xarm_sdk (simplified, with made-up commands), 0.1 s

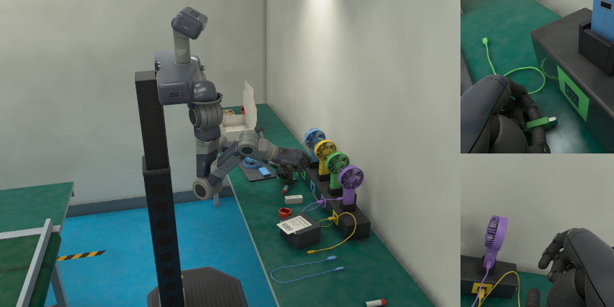R 398 -340 305, 44 16 -88, 86 -34 37, 16, tips 18 25 106, 17 68 107, 7 43 74, -10 40 66, -22 39 60. L 526 95 1, 40 -6 -92, -15 -99 0, 0, tips 18 -35 106, 20 -55 108, 7 -43 69, -10 -40 61, -21 -39 55. Base. Camera -92 -1681 1051, 16 89 -43, 98 -19 -4
right.set_servo_cartesian([397.8, -340.2, 305.1, 157.3, -17.1, 75.3])
right.set_gripper_position(138)
right.move_thumb(17.5, 25.2, 106.4)
right.move_index(17.1, 68.3, 107.4)
right.move_middle(6.6, 43.2, 74.5)
right.move_ring(-9.6, 40.1, 66.0)
right.move_little(-21.6, 38.7, 59.8)
left.set_servo_cartesian([526.2, 95.1, 0.6, 179.8, -23.6, -8.5])
left.set_gripper_position(0)
left.move_thumb(18.2, -34.9, 106.0)
left.move_index(19.8, -54.7, 107.5)
left.move_middle(6.5, -43.3, 68.9)
left.move_ring(-9.7, -39.9, 61.0)
left.move_little(-21.0, -39.5, 54.8)
base.move(0.0, 0.0, 0.0)

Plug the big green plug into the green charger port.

right.set_servo_cartesian([397.7, -340.1, 305.3, 157.2, -17.0, 75.3])
right.set_gripper_position(141)
right.move_thumb(17.4, 24.7, 106.2)
right.move_index(16.7, 68.1, 107.2)
right.move_middle(6.7, 43.2, 74.6)
right.move_ring(-9.7, 40.6, 65.5)
right.move_little(-21.2, 38.8, 59.1)
left.set_servo_cartesian([527.5, 110.3, 0.1, 179.7, -24.0, -16.3])
left.set_gripper_position(3)
left.move_thumb(18.7, -43.7, 101.6)
left.move_index(20.7, -46.0, 102.3)
left.move_middle(6.5, -43.3, 66.9)
left.move_ring(-9.8, -40.0, 58.9)
left.move_little(-20.8, -39.6, 53.4)
base.move(0.0, 0.1, 0.0)
